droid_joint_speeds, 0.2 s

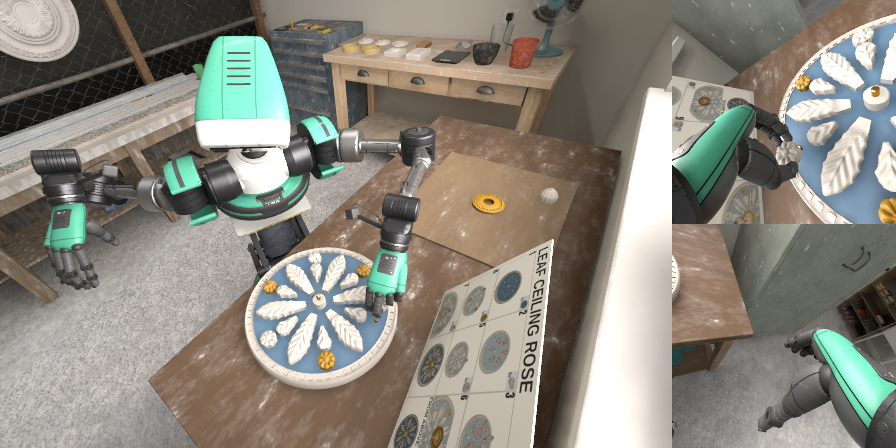R joints 112 129 -42 137 108 -95 33, 285 -415 1020, -2 2 -100, 93 -36 -2, 96, tips 15 -12 123, 21 106 124, 4 107 126, -12 107 121, -28 104 102. L joints 115 48 -87 97 96 -61 0, 604 100 884, -1 0 -100, -65 76 1, 27, tips 15 -25 124, 24 -67 125, 5 -69 125, -10 -42 56, -22 -41 51. Torso joints 109. Base. Camera 930 -107 1486, -68 27 -68, 45 89 -10

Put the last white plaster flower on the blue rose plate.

[0.00, 0.00, -0.01, 0.00, 0.00, 0.00, -0.01, 0.00, 0.000, 0.000, 0.000, 0.000, 0.000, 0.000, 0.000, 0.000, 0.000, 0.000, 0.000, 0.000, 0.000, 0.000, 0.000, -0.09, -0.21, -0.04, -0.13, -0.13, 0.11, 0.08, 0.87, 0.000, 0.000, 0.000, 0.000, 0.000, 0.000, 0.000, 0.000, 0.000, 0.000, 0.000, 0.000, 0.000, 0.000, 0.000, 0.000, 0.000, 0.000, 0.00]
